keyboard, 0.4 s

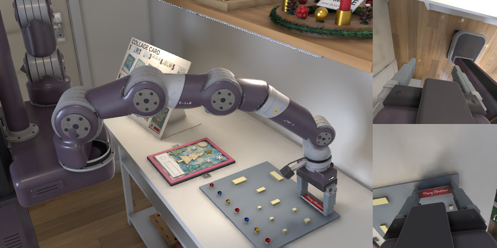R 334 689 800, 11 99 2, 49 -4 -87, 81. L -518 594 1324, 0 100 -1, 49 -1 -87, 94. Base. Camera 1495, -1 48 88, 100 3 0

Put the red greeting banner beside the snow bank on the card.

R> a2 r7 w1 x10
